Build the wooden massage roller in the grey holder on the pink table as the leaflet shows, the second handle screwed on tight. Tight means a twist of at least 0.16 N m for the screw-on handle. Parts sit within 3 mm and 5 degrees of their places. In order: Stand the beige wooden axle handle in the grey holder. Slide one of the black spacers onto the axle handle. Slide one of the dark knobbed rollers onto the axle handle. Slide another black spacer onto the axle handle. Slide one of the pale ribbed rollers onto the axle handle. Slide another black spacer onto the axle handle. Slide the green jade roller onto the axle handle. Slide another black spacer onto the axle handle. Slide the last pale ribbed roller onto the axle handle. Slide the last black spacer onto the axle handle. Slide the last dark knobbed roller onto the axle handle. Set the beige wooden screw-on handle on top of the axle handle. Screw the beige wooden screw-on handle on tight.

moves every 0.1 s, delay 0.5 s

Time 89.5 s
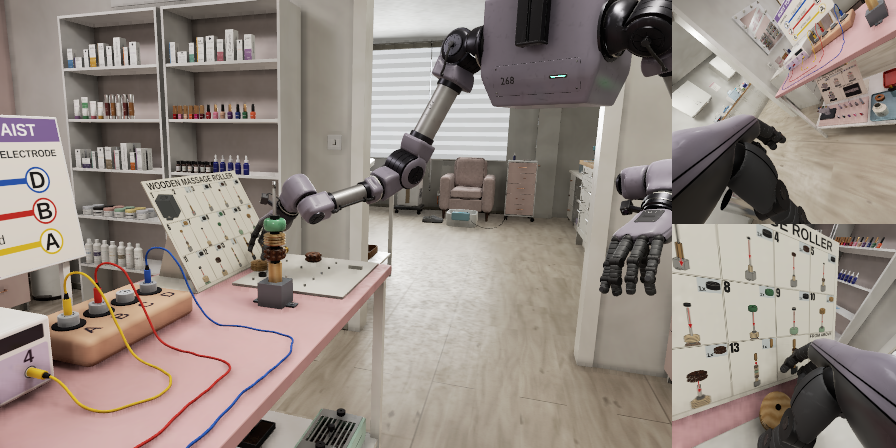C510 R449578580469594485457500590054t515499624i525594625m505543574r489540566l473538559e550520594 L625558445494597476586517547096t515512623i526395624m505394625r484394622l460398603e710509520

R500510500t500504493i500496493
R500505500t500504493i500495493
Rt500505494i500495493
Rt500505497i500495496
Rt500505499i500495499
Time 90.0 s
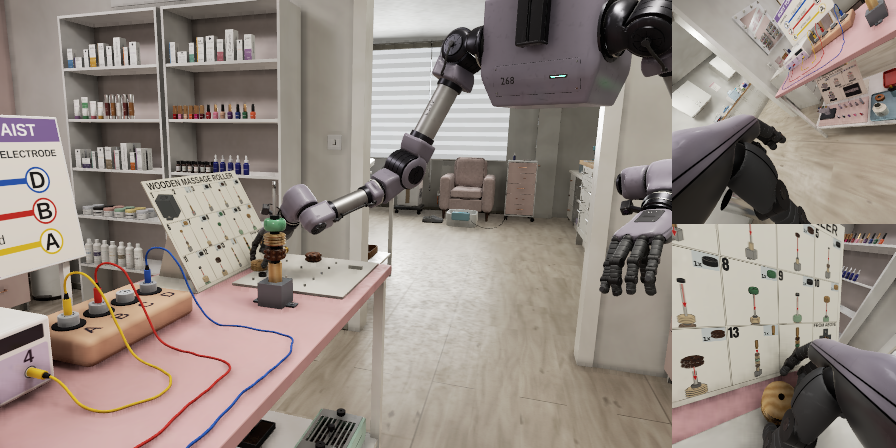C510 R449586580469594485457500590039t515509617i524584620m505543574r489540566l473538559e549520590 L625558445494597476586517547096t515512623i526395624m505394625r484394622l460398603e710509520

Rt500501500i500499500
Rt501503500i500497499m500500498r500500499l500500499
Rt501506499i500494498m500500497r500500497l500500497
Rt501507499i500493498m500500497
R500494500t500509498i499491497m500500497r500500497l500500498
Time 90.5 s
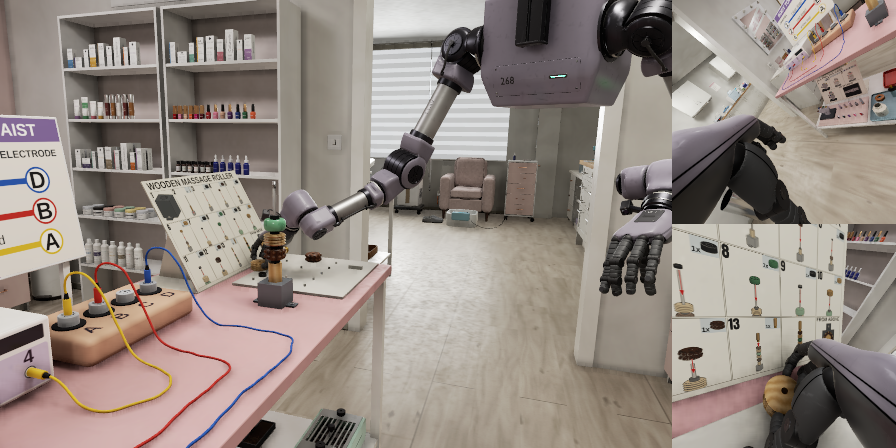C510 R449588580469594485457500590029t515516609i524577610m505543574r489540566l473538559e549520590 L625558445494597476586517547096t515512623i526395624m505394625r484394622l460398603e710509520

R500485500500499500500m500500497r500500497l500500498
R500474496501496500500t501509498m500500497r500500497l500500498
R501465491501491500500m500500497r500500497l500500498
R504460481500486499500
R506458473500482499500m500500497r500501497l500501498
R507457468500481499500
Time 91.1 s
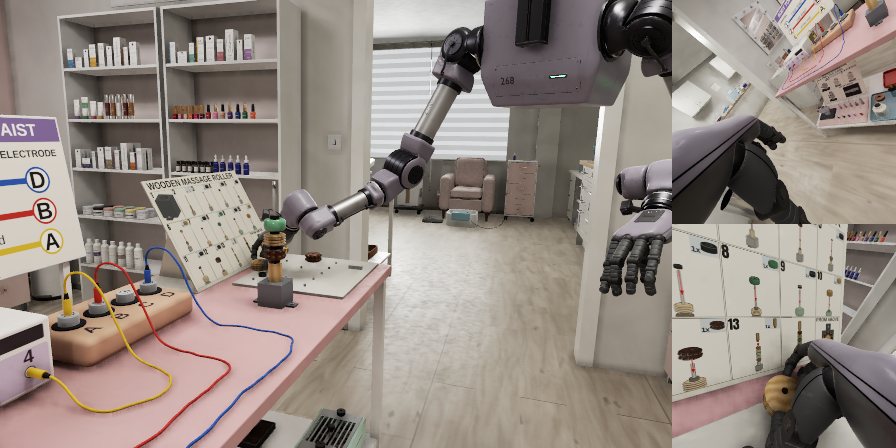C510 R449587580469594485457500590027t515517609i524575609m505543570r489540562l473538556e550521591 L625558445494597476586517547096t515512623i526395624m505394625r484394622l460398603e710509520

R508457466500481499500m500500497r500501498l500501498
R508458465499481499500
R508460466499481499500m500501498r500501499l500501499
R508460465499481500500
R509460465499482500500
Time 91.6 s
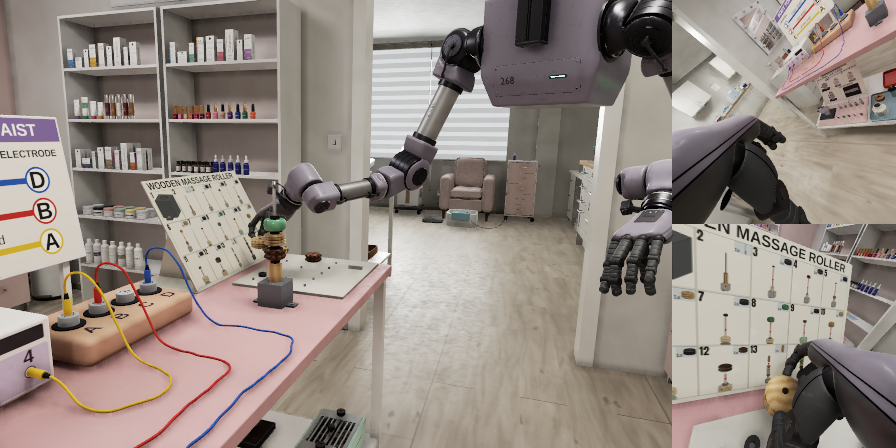C510 R452564568474594479435499576027t514518608i524575609m505543565r488541557l473539553e554522597 L625558445494597476586517547096t515512623i526395624m505394625r484394622l460398603e710509520

R510460465498481500500
R510459464498480501500
R510461465499481501500
R511463464499480500500
R512465461499478500500
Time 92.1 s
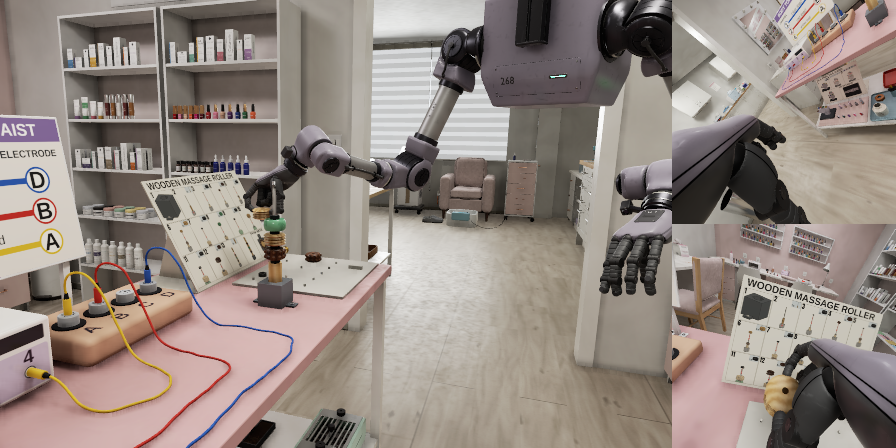C510 R456543551483594471414500551027t514518608i524575609m505544563r488542556l472540551e554522592 L625558445494597476586517547096t515512623i526395624m505394625r484394622l460398603e710509520

R513469460499476500500
R512481464501476500500
R509494472502479500500
R506506484501488499500t503509498m500501500r500501500l500501499
R502512495500496499500
